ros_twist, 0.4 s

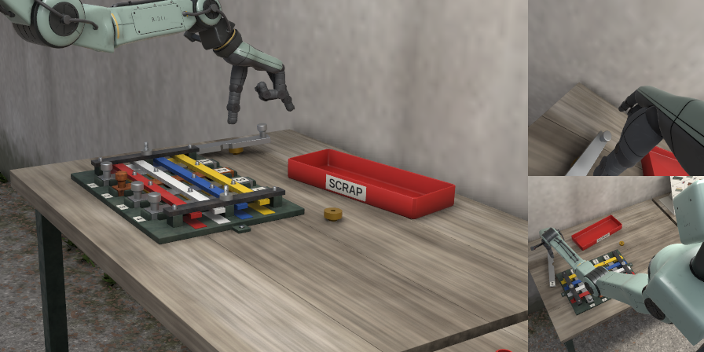R 860 56 82, 10 -5 -99, 97 -20 11, 82, tips 19 -13 147, 19 125 148, 8 52 90, -13 48 79. Base. Camera -262 -1365 501, 59 75 -30, 78 -62 1

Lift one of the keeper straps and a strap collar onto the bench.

twist: {linear: {x: -0.022, y: 0.001, z: 0.019}, angular: {x: 0.00, y: 0.00, z: 0.14}}
gripper: {position: 0.061}
thumb: {thumb_x: 0.000, thumb_y: 0.038, thumb_z: 0.003}
index: {index_x: -0.001, index_y: -0.040, index_z: 0.003}
middle: {middle_x: 0.000, middle_y: 0.000, middle_z: 0.000}
ring: {ring_x: 0.000, ring_y: 0.000, ring_z: 0.000}
cmd_vel: {linear: {x: 0.000, y: 0.000}, angular: {z: 0.000}}
